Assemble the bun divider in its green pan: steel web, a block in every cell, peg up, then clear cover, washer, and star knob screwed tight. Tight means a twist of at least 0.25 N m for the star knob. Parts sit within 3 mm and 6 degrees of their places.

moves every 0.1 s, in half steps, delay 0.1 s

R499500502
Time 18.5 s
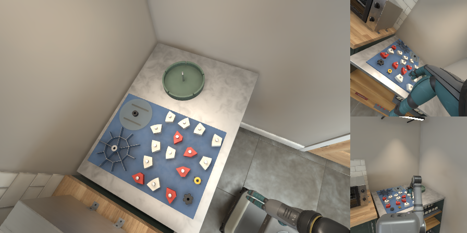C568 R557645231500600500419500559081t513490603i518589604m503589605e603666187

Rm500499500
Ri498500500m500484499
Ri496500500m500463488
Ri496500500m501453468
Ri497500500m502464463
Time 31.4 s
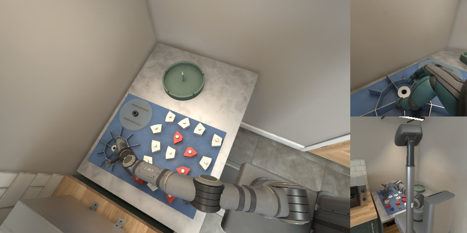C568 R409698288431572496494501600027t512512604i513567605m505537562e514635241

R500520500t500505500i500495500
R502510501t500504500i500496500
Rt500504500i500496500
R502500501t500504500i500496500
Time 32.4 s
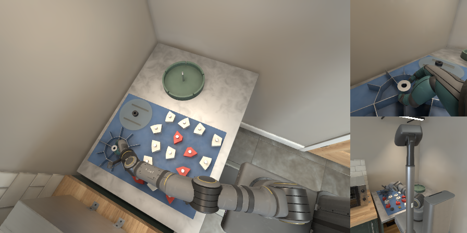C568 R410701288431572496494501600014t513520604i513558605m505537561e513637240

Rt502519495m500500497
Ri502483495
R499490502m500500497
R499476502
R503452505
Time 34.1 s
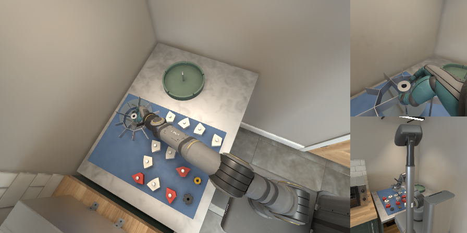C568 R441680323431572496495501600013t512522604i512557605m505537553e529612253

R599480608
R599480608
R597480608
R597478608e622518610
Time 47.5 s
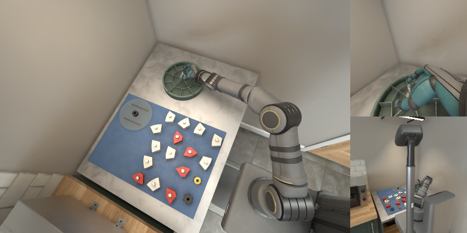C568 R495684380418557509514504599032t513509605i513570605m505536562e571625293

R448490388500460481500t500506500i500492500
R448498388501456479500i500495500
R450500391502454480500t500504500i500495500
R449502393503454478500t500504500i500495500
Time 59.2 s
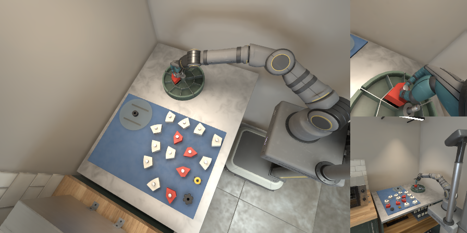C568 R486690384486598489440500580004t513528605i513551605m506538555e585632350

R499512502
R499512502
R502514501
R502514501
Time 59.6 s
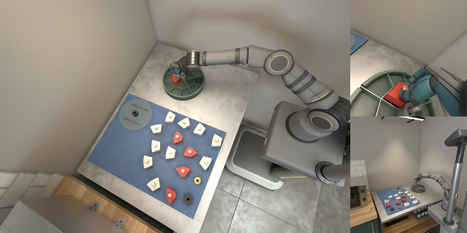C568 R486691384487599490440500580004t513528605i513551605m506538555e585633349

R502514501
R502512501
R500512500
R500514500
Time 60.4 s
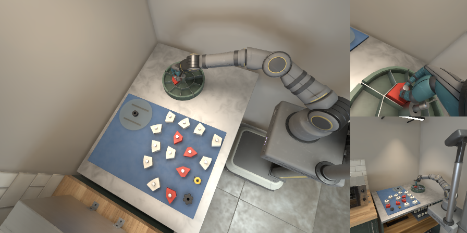C568 R486696384487599490440500580004t513528605i513551605m506538555e584635349

hold
R500502500
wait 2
R500500500t500505499i501495499
R500498500t500502500i500498500
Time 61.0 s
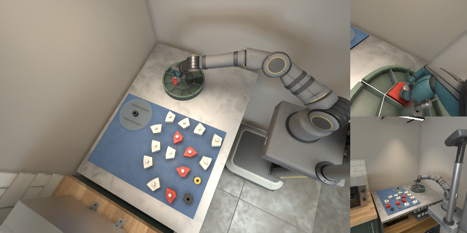C568 R486698384487599490440500580004t513528605i513551605m506538555e584635349

R500496500t500499500i500501500
R500492500t500499500i500501500
R501474492t500498500i500502500
R504456476500498500500t500497500i500502500
R510452438501494498500t500494500i500505500m500500501
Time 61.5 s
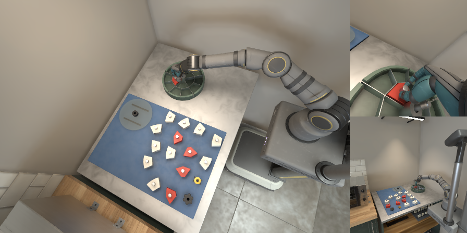C568 R486696384487599490440500580007t513526605i513553606m506538555e584634349

R516462400501488496500t500494500i500506500m500500502e527434490
R520478374503480497500i500504500m500498504e528432486
R522488362504472495500m500499506e525440483
R523494358504468495500e518444477
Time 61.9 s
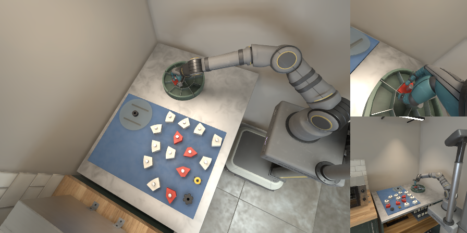C568 R488690371489599490436500577015t513520605i513559606m506537557e588625348

R524496356504466493500e513452473
R522496356506466494500m499500502e508458469
R522496356506466494500
R522496356506466496500m500500501
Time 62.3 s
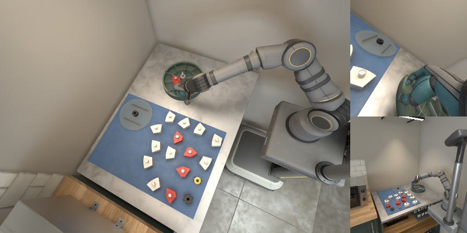C568 R491689348493599492423500563016t513520605i513559606m506536562e590616343

R522496358506466496500
R523496358506466496500
R522496358506466496500e490484467
R524496356506466496500e486488466
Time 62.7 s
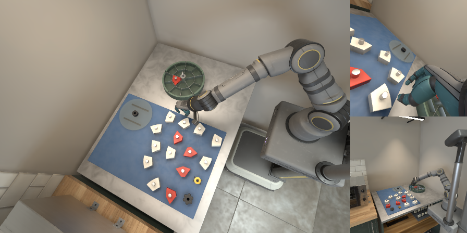C568 R495689324497600495412499547016t513520605i513559606m505536562e590611337

R523496358506466496500e482492465
R522496358505468497500e480494460
R523500360505472497500e476500456
R519506378504480499500e474506458
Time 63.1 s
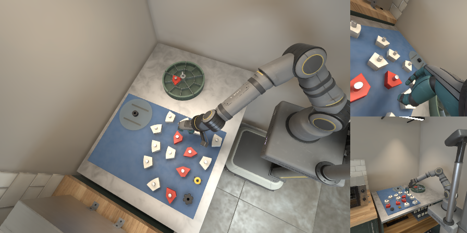C568 R499688300500600498405500530016t513520605i513559606m506536562e587609331

R517514404
R511518442
R505520472500498500500
R502518492
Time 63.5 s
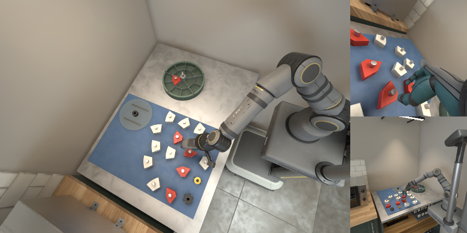C568 R502690283500600500402500521016t513520605i513559606m506536562e583610325

R500514500
R501510503
R499506502
hold
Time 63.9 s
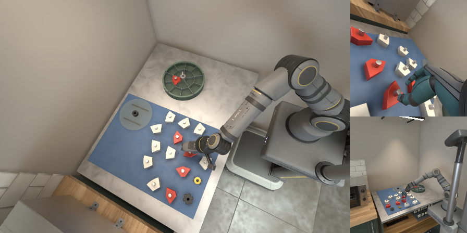C568 R502693282500600500402500521016t513520605i513559606m506536562e582611324

hold
hold
R501516503
R501534503t500504500i500496500
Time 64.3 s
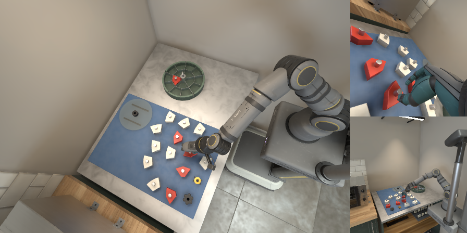C568 R502693282500600500402500521016t513520605i513559606m506536562e582611324

R501542503t500507500i500494500
R500536500i500494500
R500522500t500506500i500494500
Rt500506500i500493500
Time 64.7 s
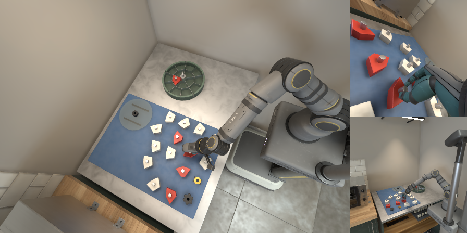C568 R502699282500600500402500521007t513525605i513553606m506536562e580613323

Rt499506500i500493500
Rt500504498i500496498
R501502504t500508497i501492497m500500498
Rt501508497m500500497
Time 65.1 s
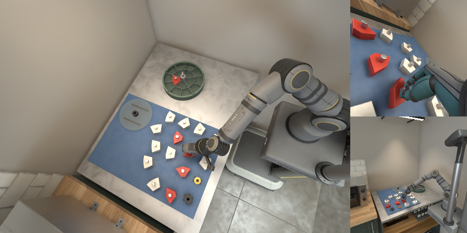C568 R502700281500600500402500521004t513527605i513551606m506536562e579614323

R501500503i501493498
Rt501507498m500500497
R501486503
R499462502
R499432516m500500497e527474513
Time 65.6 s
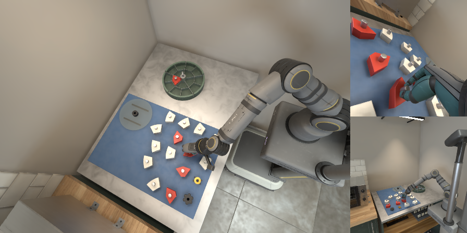C568 R502700282500600500402500521004t513528605i513551606m506537559e580614323

R498412539500502500500e539466523
R495416572500506500500
R493438605500510500500
R490464627500512500500
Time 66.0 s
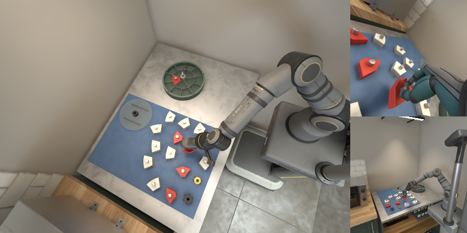C568 R501688287500600500402500522004t513528605i513551606m506537556e585609326

R489484637500514500500
R489494642500514500500e529504547
R489496644500514500500e524510548
R489498644500514500500e522516549
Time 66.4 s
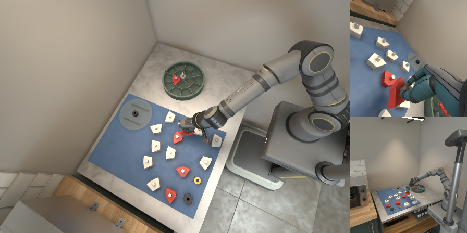C568 R499684308500600500404500529004t513528605i513551606m506537556e591607333

R489498644500516500500
R489498642500516500500
R489498642500514500500
R489498642500514500500
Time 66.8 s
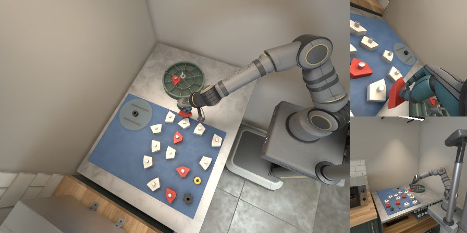C568 R497684331500600500407500537004t513528605i513551606m506537556e595609341

R489498644500514500500e505538542
R489498644502514501500e503544543
R489500644502512501500
R491508630502510501500
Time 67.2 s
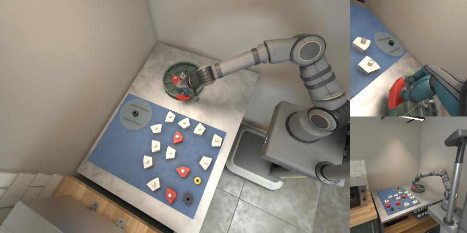C568 R495683354500600500410500544004t513528605i513551606m506537556e596615347

R494518608
R495524574
R497524541
R499520516
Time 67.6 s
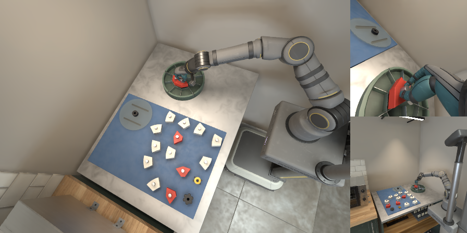C568 R494686373500600500412500548004t513528605i513551606m506537556e594623352

R501516504
R500512500500502500500
R500508500
hold
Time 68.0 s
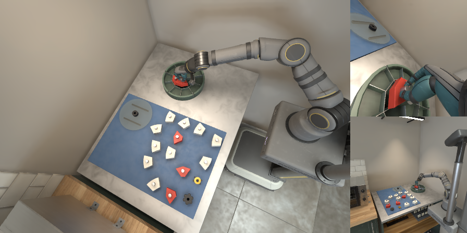C568 R494689375500600501412500548004t513528605i513551606m506537556e594624353

hold
hold
R502500501
R502502501
R502506501
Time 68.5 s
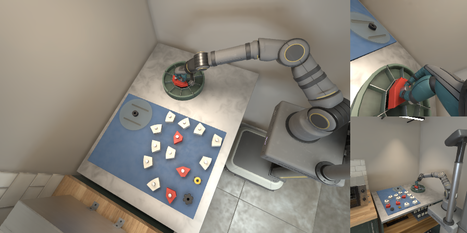C568 R494690375500600500413500549004t513528605i513551606m506537556e593625353

R500508500t499506498m500501499
R501512498
R500514500
R502514501
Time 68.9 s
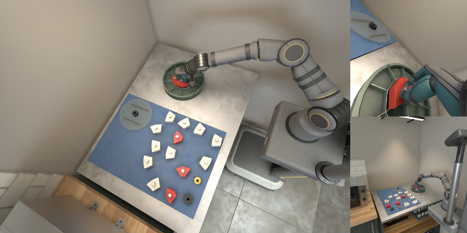C568 R494691375500600501413500549004t512527605i513550606m506537555e593625353

R502514501
R500514500
R500514500t501507498
R500514500
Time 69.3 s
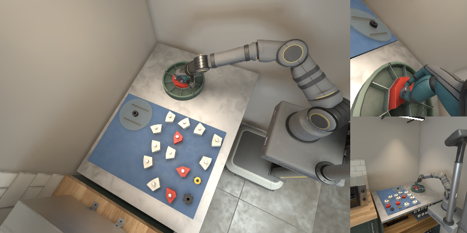C568 R494694375500600501413500549004t512527604i513550606m506538555e593626353

R500514500
R500514500
R500514500
R502512501
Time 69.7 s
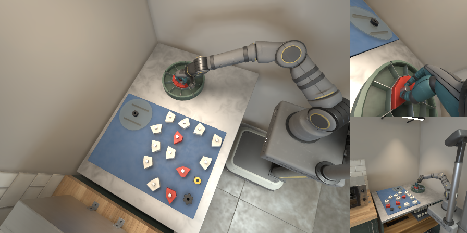C568 R494696375500600500413500549004t512527604i513550606m506538555e592627353

R502508501
hold
hold
R500500500
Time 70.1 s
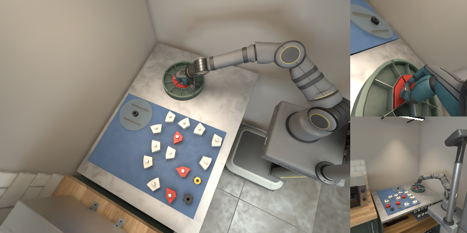C568 R494698375500600501413500549004t512527604i513550606m506538555e592627353

hold
hold
Rt501503499i501496499
R500496500t500501500i500501500
Rt500499500
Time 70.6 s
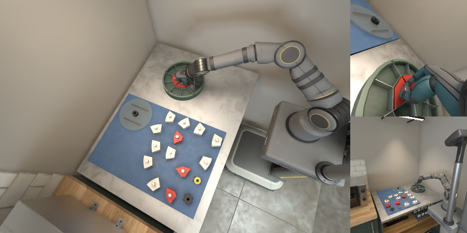C568 R494698375500600501413500549005t512527604i513550606m506538555e592627353

R501490498t500499500i500502500
R501474492t500498500i500502500
R499456479500496500500t500497500i499503500e509482497
R495454450500486500500t500493500i499507500m500499502e510478495
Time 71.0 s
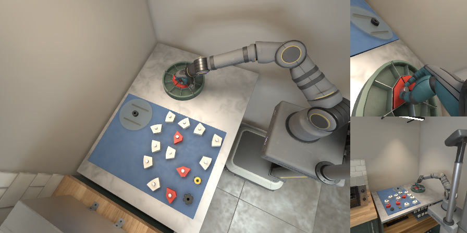C568 R494696374500600501413500549008t512525605i513553606m506538555e592626353

R494464422500474500500t501495500m500499503e510480495
R491478411500462500500e509486499
R493488413500456500500e507498504
R492492422500452500500i500500499m500500502
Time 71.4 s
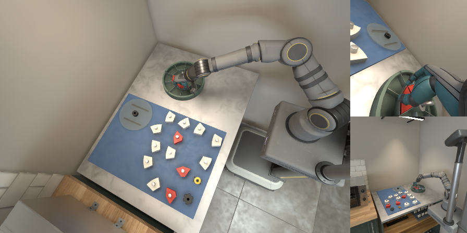C568 R493690363500600501406500535016t513520605i512559606m506537558e594623352

R493496424500452500500
R493496424500452500500
R495498425498452499500m500500502
R495496425498452499500
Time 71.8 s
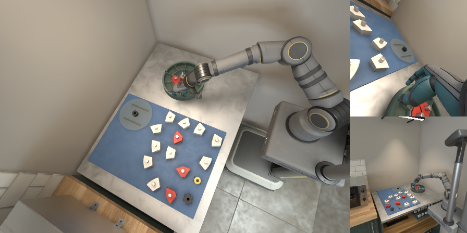C568 R492689350500600501400500509016t513520605i512559605m506537559e594624353

R493496424498450499500
R493496424497450501500m499500502
R493496424498452499500e482538505
R493496426498452499500
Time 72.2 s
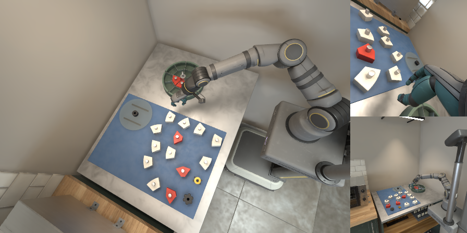C568 R491689337500600501402500481016t513520605i512559605m505536561e593628354

R493496424500452500500
R493498424500452500500
R493498424500452500500
R493498424498452499500
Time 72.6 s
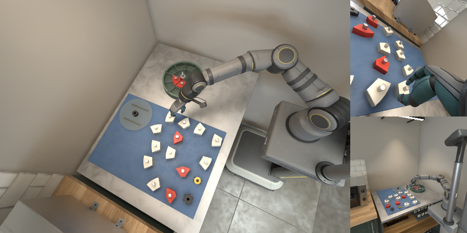C568 R489688325500600501411500455016t513520605i512559605m505536562e589634354

R493496424498452499500
R495498420498452499500
R494500416500454500500
R493506418500462500500e463524460
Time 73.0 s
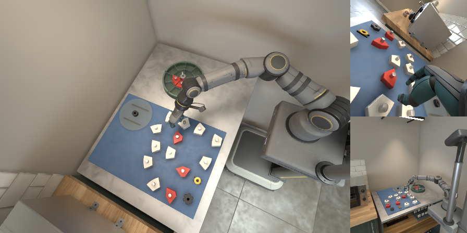C568 R488688312500600500426500432016t513520605i512559605m505536562e583639349

R493512424499474502500e469522467
R496518448
R498520474
R501518492
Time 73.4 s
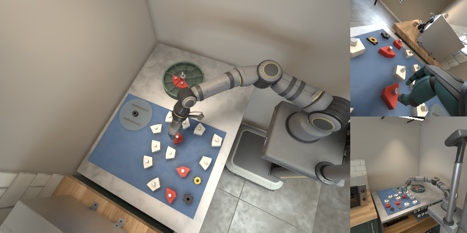C568 R487690300500600500437500422016t513520605i512559605m505536562e577642344

R500514500
R501510503
R501506503
hold
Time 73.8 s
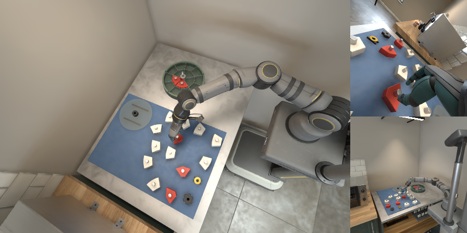C568 R487693300500600500437500422016t513520605i512559605m505536562e577643343

hold
hold
R500516500
R498532499t500503500i500498500
R498542499t500505500i500496500
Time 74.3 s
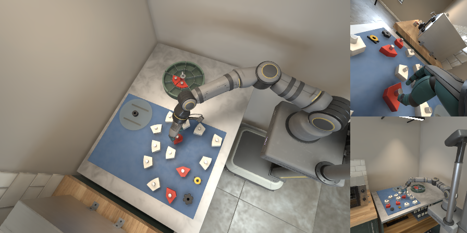C568 R487694300500600500437500422016t513520605i512559605m505536562e577644344

R499536502t500505500i500496500
R501522503t500505500i500496500
R501510503t499505500i500496500
Ri500496500
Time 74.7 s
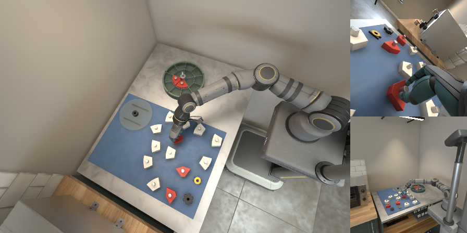C568 R487700300500600500437500422008t513525605i513555605m505536562e576646343

Rt500505500i501495500
Rt500505500i500495500
Rt500503499i500498499
R500500500501500498500t501506498i501494498m500500498
Rm500500497
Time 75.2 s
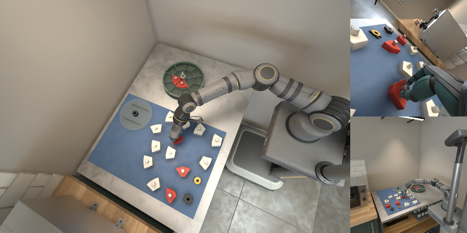C568 R487700300500600500437500422004t512528605i513552606m505536562e576646343

Rt501508498i501493498
Rm500500497
R502484501
R501458503m500500497
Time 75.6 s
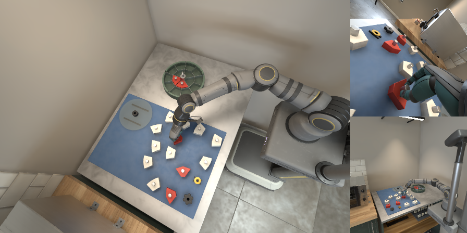C568 R487700300500600500437500422003t513529605i513552605m505537559e576646343

R504434520499506502500
R509420549500518500500e527460526
R514426574500532500500m500501498e542456539
R515444583500542500500e547458543
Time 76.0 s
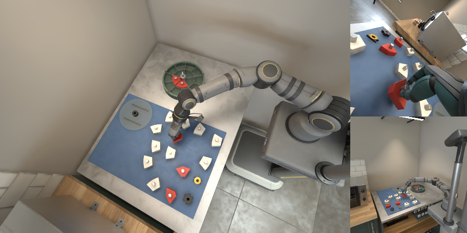C568 R487692302500600500435500424003t513529605i513552605m505537556e578642345

R516462581500546500500
R514476578500548500500
R515480576500550500500
R515482575500550500500
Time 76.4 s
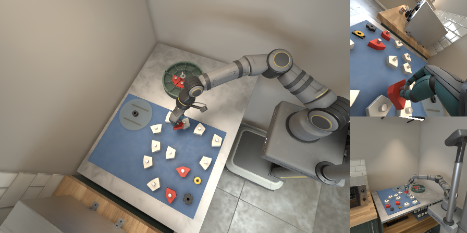C568 R489685316500600500418500443003t513529605i513552605m505538555e585635351

R515484575500550500500
R514484574500550500500
R514484574500550500500
R514484574500550500500e530462499
